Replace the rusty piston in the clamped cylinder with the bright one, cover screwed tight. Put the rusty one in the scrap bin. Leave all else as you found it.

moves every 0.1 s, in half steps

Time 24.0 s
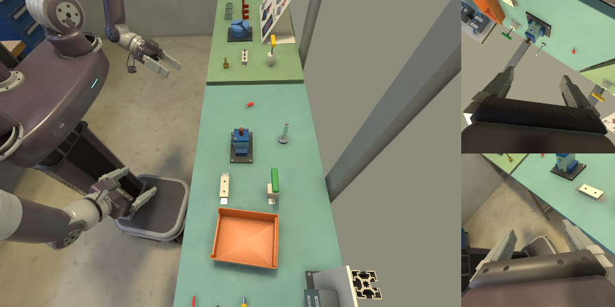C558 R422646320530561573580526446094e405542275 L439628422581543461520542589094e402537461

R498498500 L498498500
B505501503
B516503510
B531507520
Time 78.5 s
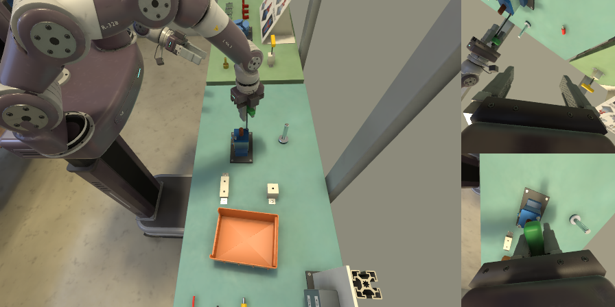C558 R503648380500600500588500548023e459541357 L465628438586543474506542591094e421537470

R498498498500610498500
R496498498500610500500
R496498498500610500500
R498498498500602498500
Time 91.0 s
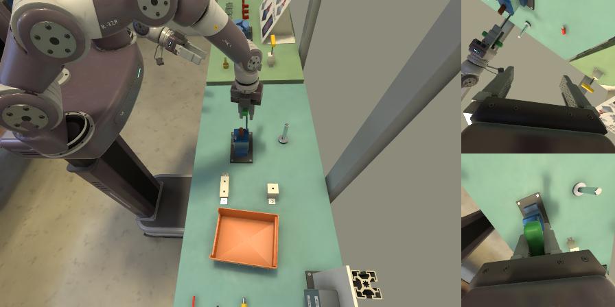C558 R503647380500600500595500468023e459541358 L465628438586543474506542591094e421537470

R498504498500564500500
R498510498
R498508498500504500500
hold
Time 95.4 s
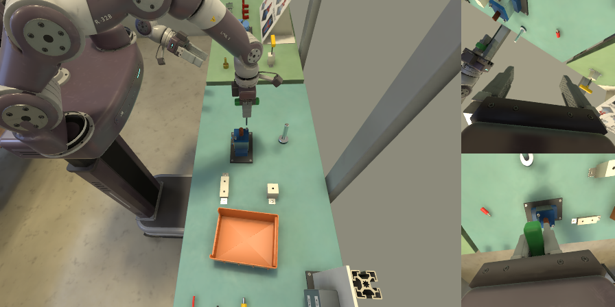C558 R503643380500600500501500400023e458537357 L465632440583550475506536593094e423537470

L513578553536510537500e546490473
L525584572545510546500
L538576583549508551500
L552554581547504552500
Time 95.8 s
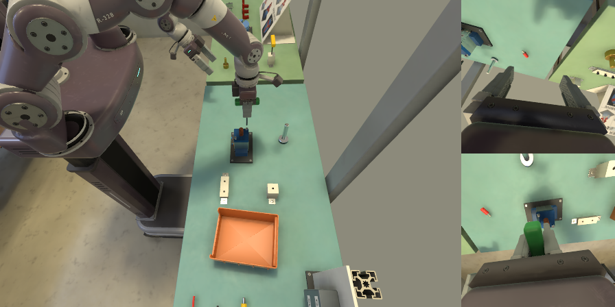C558 R503643380500600499501500400023e459537357 L473649456560580491506507600094e435535463

L568526562543500548500
L581500528534496543500
L585480484522494538500
L581468442509494531500
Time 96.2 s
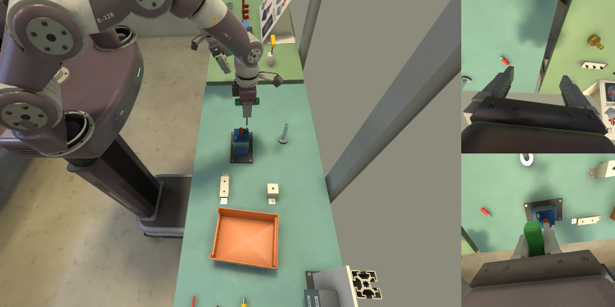C558 R503643380500600500501500400023e458537357 L491649458533594509504489599094e448531446

L570464411498494524500e528488421
L553466400492498519500e522490434
L535470408489500515500e517490450
L520480434491502509500
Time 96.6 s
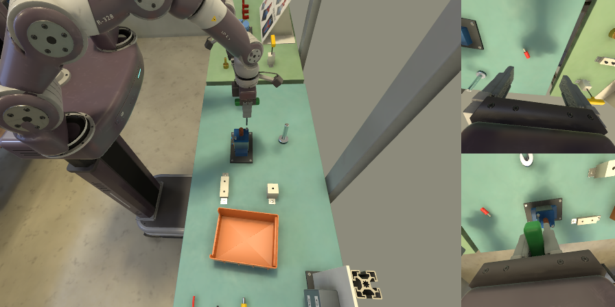C558 R503643380500600500501500400023e458537357 L501643439520598505503494600094e453528431

L507490465
L499496490498500500500
hold
hold
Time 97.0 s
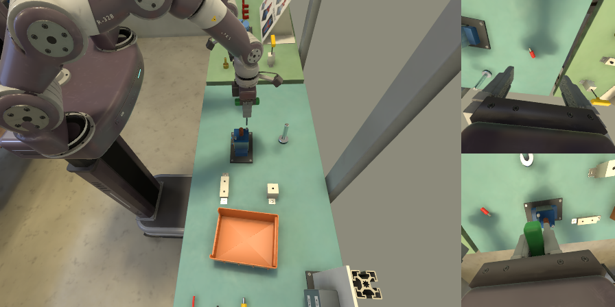C558 R503643380500600500501500400023e458537357 L502642437520598503503496600094e453527429

hold
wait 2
L496498498
L496496496
hold
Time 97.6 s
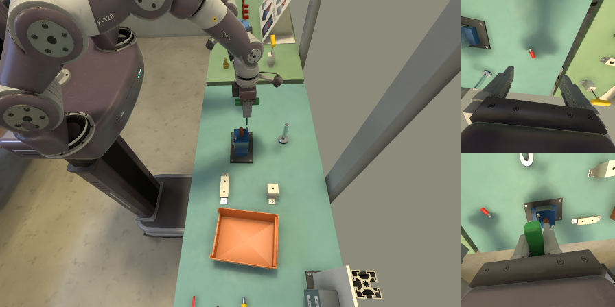C558 R503643380500600500501500400023e458537357 L502642437520598503504496600094e453527429

L498498498
hold
R498494498500502500500
R498476498500514500500
R495456492500526500500
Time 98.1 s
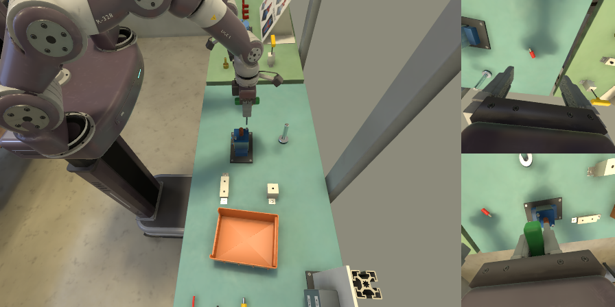C558 R503641380500600500497500400023e458536357 L502642437520598503504496600094e453527429

R487442467500530500500
R476444440500530500500
R469464415500530500500 L496496496500500500500
R464488397500530500500
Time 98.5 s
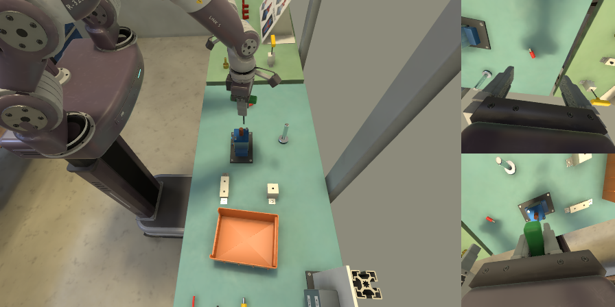C558 R499631369500600500475500403023e453525350 L502642437519598503504496600094e453527429

R463498391500530502500
R463500391498532502500
R461500393498532500500
R461500393498530500500 L500500496500500500460
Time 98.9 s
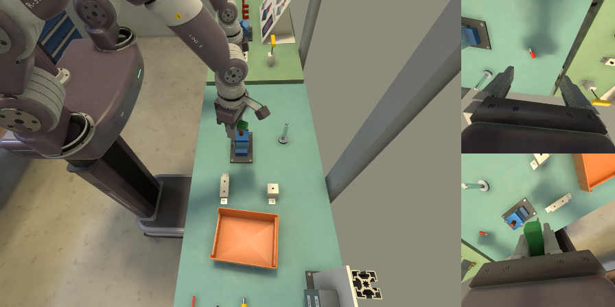C558 R493631349500600501456501410023e450518337 L502642436519598503504496600094e453527429

R461498391498530500500 L498502478500500502460
R461498391498530500500 L499504454500500504460
R461500391498530502500 L503508425499500506466
R463500391498530502500 L505510405499500508500
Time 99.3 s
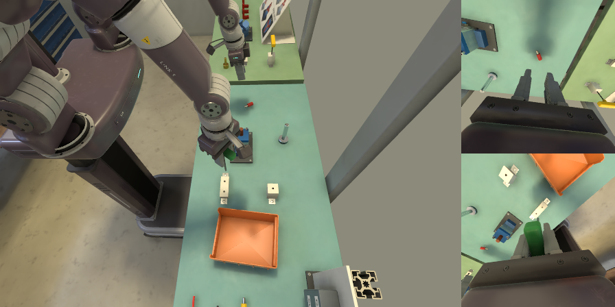C558 R485631324500600501434501424023e446515324 L502643427516599503504497600019e455528424

R463500393498530500500 L506512395499500510500
R461500393498530500500 L505514391497500512500
R461498393498530502500 L503514391497500512500
R461498393498530502500 L503514391497500510500
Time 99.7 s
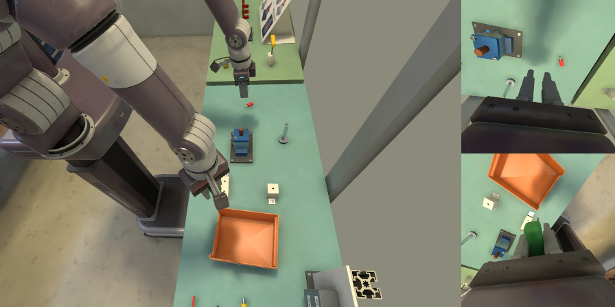C558 R477631301500600501419501441023e442514311 L504647404508600502504498600020e459533410

R461498393498530500500 L505514391497500508500
R461498393496532500500 L504518397497500508500
R464498395496532500500 L502530421497500508500
R464500397498530500500 L501540450
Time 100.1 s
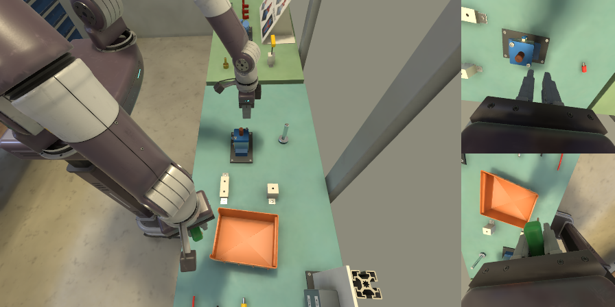C558 R471631281500600501409501459023e437515299 L505650384502600501504499600020e462541398

R464500399498530502500 L500534478
R465498407498530502500 L498522496498500500500
R473496430498530500500 L498512502
R481498454498528500500 L498504502
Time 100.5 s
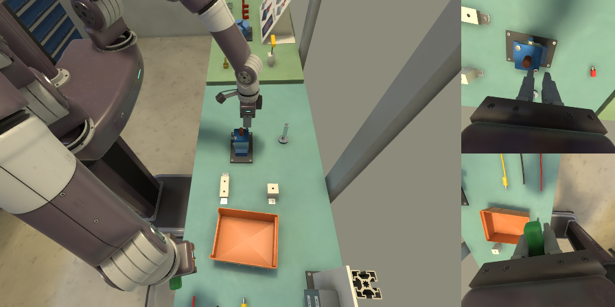C558 R464631259500600501401500483023e433517288 L505657379500600501504499600020e463546396

R490498477498516500500
R495498494
hold
hold
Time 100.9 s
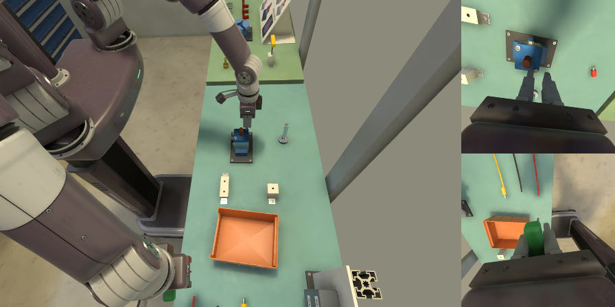C558 R463631256500600500400500490023e433518287 L505657380500600500504500600020e463546396

hold
hold
R498498504 L498500504
hold
R498496504 L498498504
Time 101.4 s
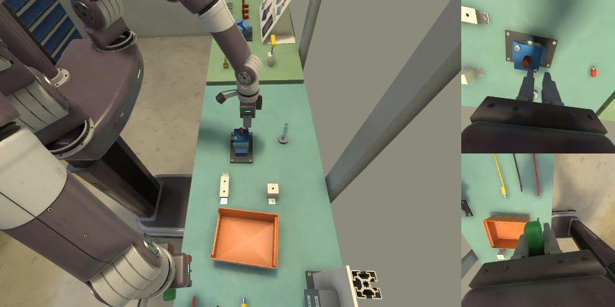C558 R463631256500600500400500490023e433518287 L505658380500600500504500600020e464547396

hold
hold
hold
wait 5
L502508496
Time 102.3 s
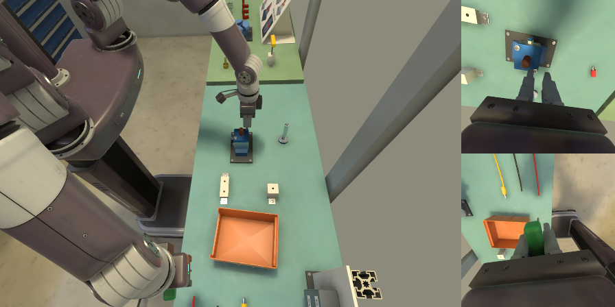C558 R463631256500600500400500490023e433518287 L505657380500600500504500600020e463546396

L505518491
L503522494
L502518498
L500516500
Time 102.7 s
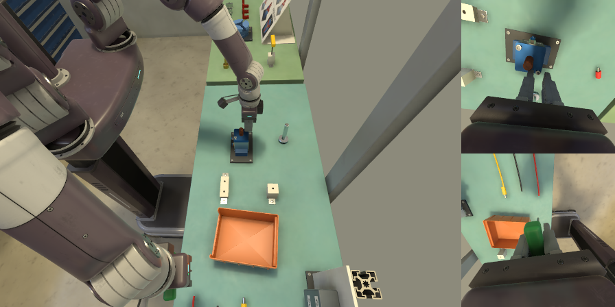C558 R463631256500600500400500490023e433518287 L506661378500600501504499600020e465551395

L498514500
hold
L498502502
L498500502500500500480
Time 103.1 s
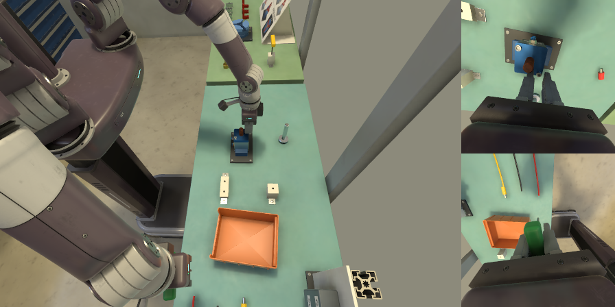C558 R463631256500600500400500490023e433518287 L506664378500600500504500600020e465553395

hold
hold
hold
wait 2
L498490502
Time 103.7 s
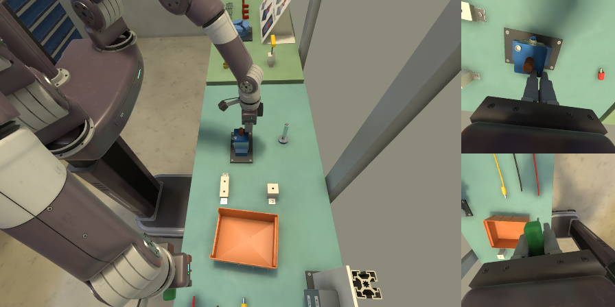C558 R463631256500600500400500490023e433518287 L506664378500600501504499600009e465553395

L498482502
L498472502
L496460502
L496440498500502500500
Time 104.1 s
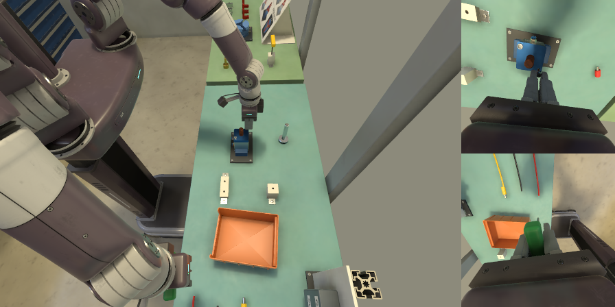C558 R463631256500600500400500490023e433518287 L506658378500600500504500600009e464548395

L493428489500506500500
L480450458500518500500
L466482425500530502500
L461500409500538502500
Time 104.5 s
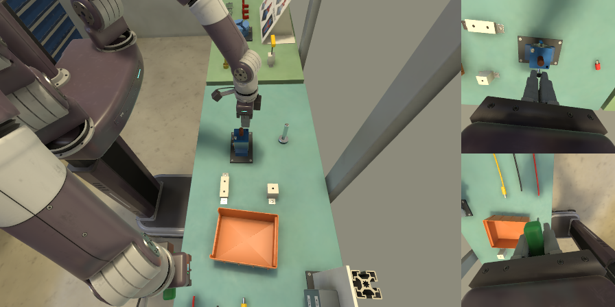C558 R463631256500600500400500490023e433518287 L503649372500600501513499599009e459541390

L461504407498538500500
L459506408498538500500
L459506410498538500500
L459506410498538500500
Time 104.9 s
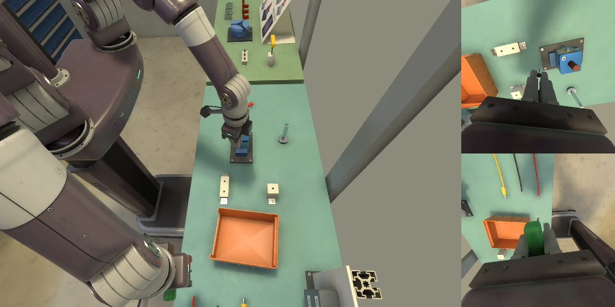C558 R463631256500600500400500490023e433518287 L494650349500600501544499590009e454544379

L459506408498538500500
L459514408498538500500
R498498502 L463526413498536500500
L471556432498530500500
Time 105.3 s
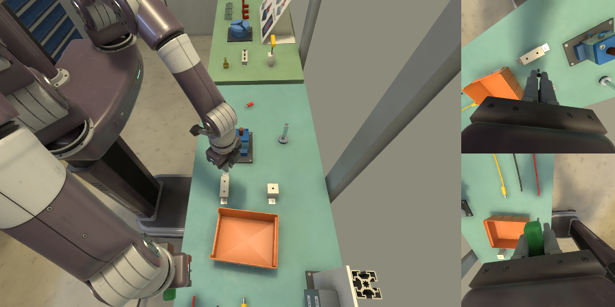C558 R463631256500600500400500490023e433518287 L485653329500600501567499574009e449551368

L480582456498520500500
L488584479
L496572496
L498548502
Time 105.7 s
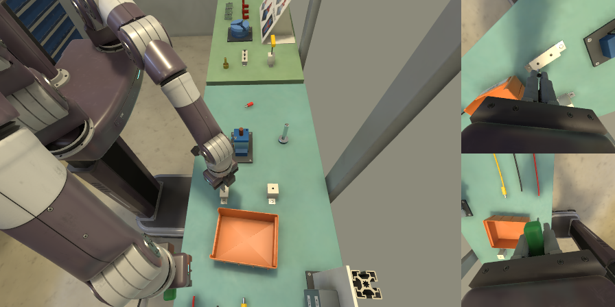C558 R463631256500600500400500490023e433518287 L483670322500600501573500568009e449568363

L498528504
L498514502498502500500
L498506502
hold
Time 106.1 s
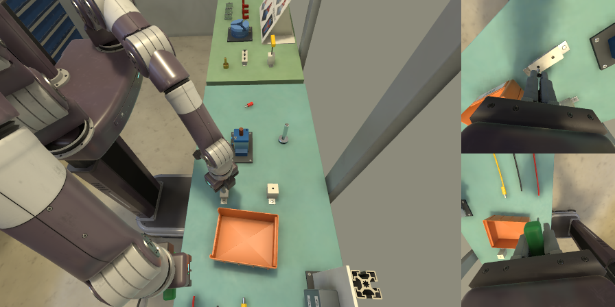C558 R463631256500600500400500490023e433518287 L483674322500600500574500567009e449571363

hold
hold
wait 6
L498512502
L498522502
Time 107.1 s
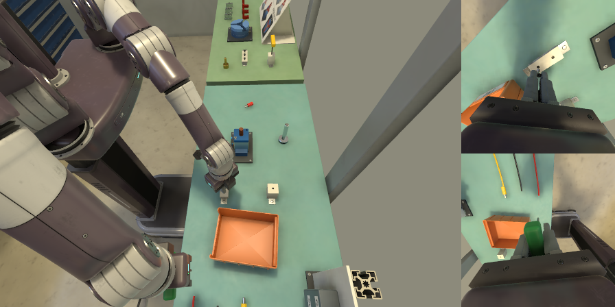C558 R463631256500600500400500490023e433518287 L483675322500600500574500568009e449573363

L498520502
L498514500
hold
hold
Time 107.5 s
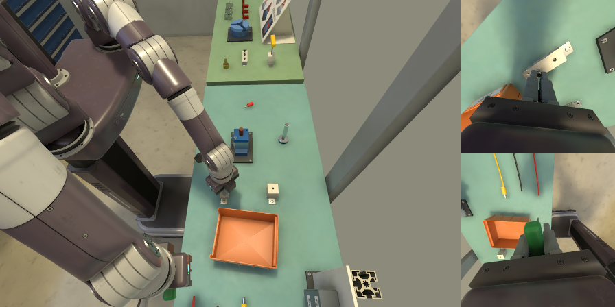C558 R463631256500600500400500490023e433518287 L483679322500600500574500568009e449576363

hold
L498498504
hold
L498498502
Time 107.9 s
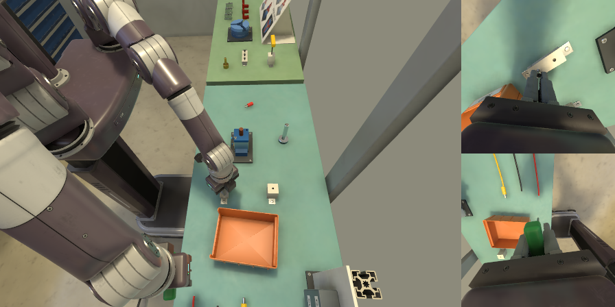C558 R463631256500600500400500490023e433518287 L483679322500600500574500568009e449576363

L498500502
L498506502
L498510502
L498510502
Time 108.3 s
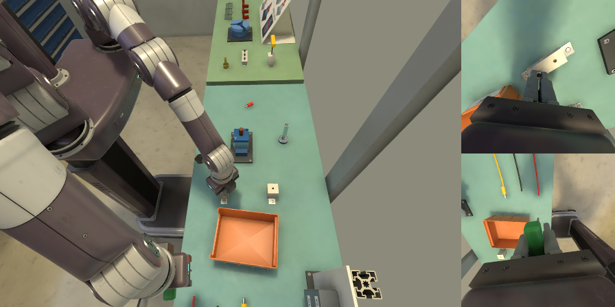C558 R463631256500600500400500490023e433518287 L483681322500600500574500568009e449578363

hold
L498500502
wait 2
L498500502500500500511
hold
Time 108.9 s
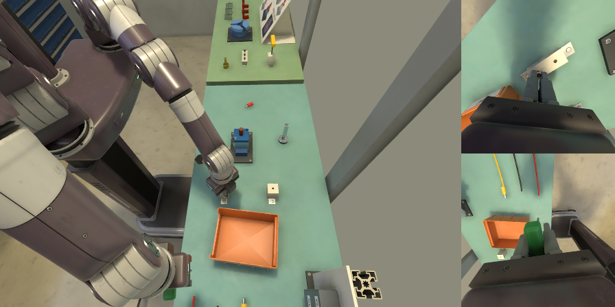C558 R463631256500600500400500490023e433518287 L483682322500600500574500568016e449579363

hold
hold
L496486502
L496468502
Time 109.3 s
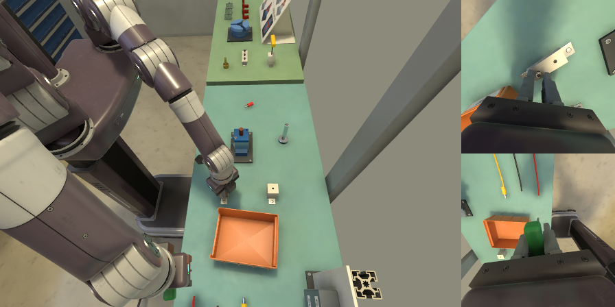C558 R463631256500600500400500490023e433518287 L483681323500600500574500568020e449578363

L498444500
L498420502
L501402508500502500500
L502398520502508500500
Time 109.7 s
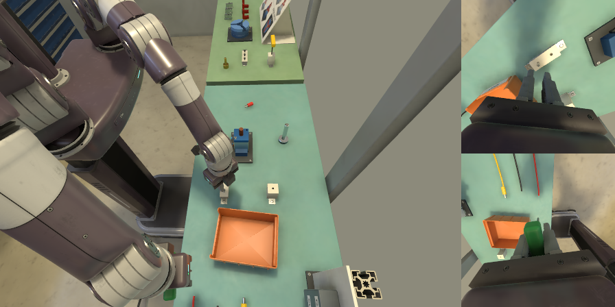C558 R463631256500600500400500490023e433518287 L483666323500600499574500567020e448563364

L506416540502518500500
L512448559500528502500
L515476571500536502500
L515492575502538502500
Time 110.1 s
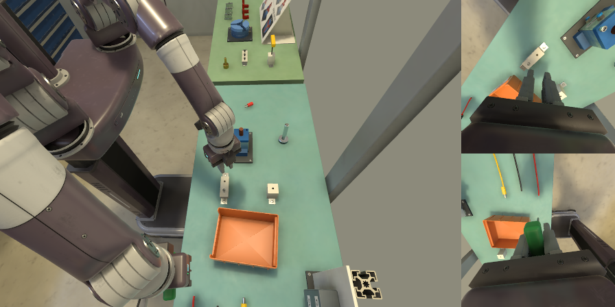C558 R463631256500600500400500490023e433518287 L485653334500600499585500552020e450549370

L515496575502538500500
L515498573500536500500
L513498573500536500500
L513498573500536500500
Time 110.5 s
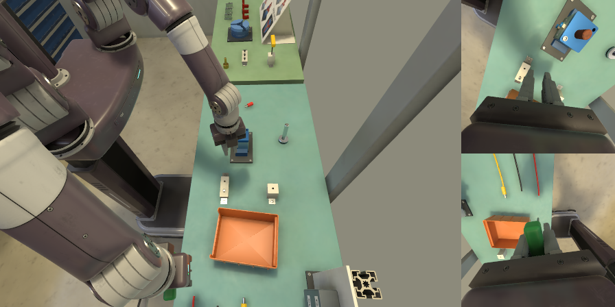C558 R463631256500600500400500490023e433518287 L489653349500600499596500527020e453544378

L515496573500536500500
L515498573502536502500
L512508561502532500500
L506526542500522500500
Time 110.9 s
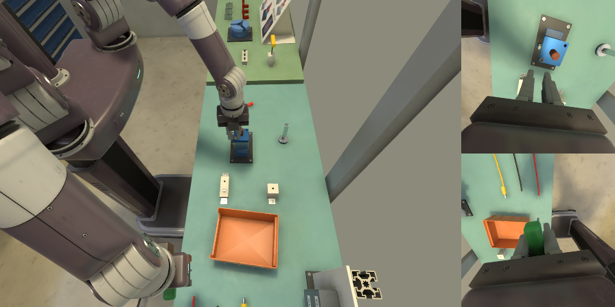C558 R463631256500600500400500490023e433518287 L493654364500600500600500501020e456542386

L502532524500510500500
L499524510
L498514502
L498508500
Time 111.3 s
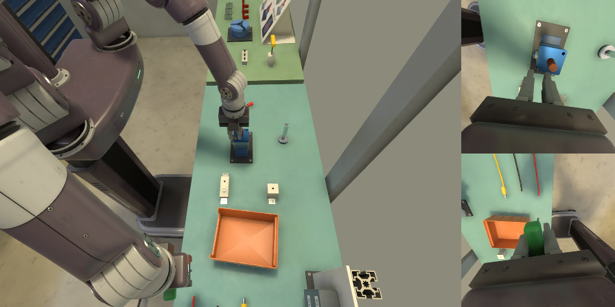C558 R463631256500600500400500490023e433518287 L493660366500600500600500496020e458546387

hold
hold
hold
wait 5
L498506504
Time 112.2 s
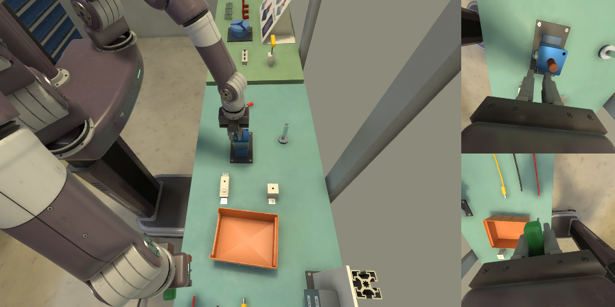C558 R463631256500600500400500490023e433518287 L493660366500600500600500496020e458546387

L498514504
L498516504
L498512502
L498506502
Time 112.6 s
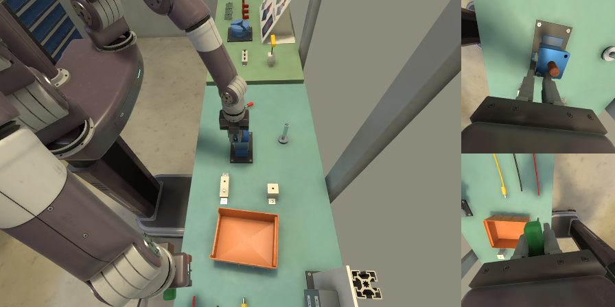C558 R463631256500600500400500490023e433518287 L493664367500600500600500496020e459549387

hold
hold
L498498502500500500480
hold
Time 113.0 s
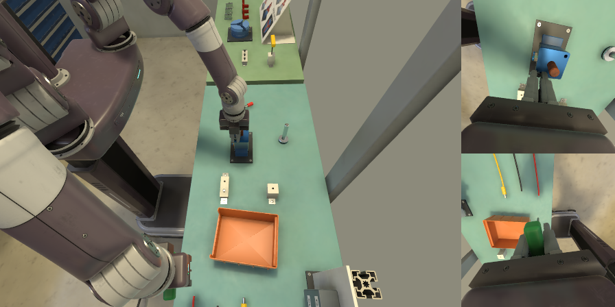C558 R463631256500600500400500490023e433518287 L493664367500600500600500496008e459549387

hold
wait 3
L498492502
L498484502
L498472502
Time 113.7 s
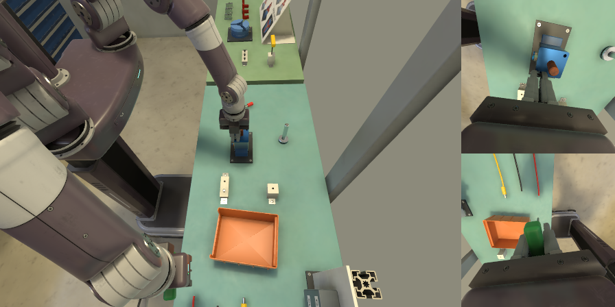C558 R463631256500600500400500490023e433518287 L494662367500600500600500496008e459548387

L496464500500502500500
L493460489500510500500
L488464475500518500500
L482480460500528500500
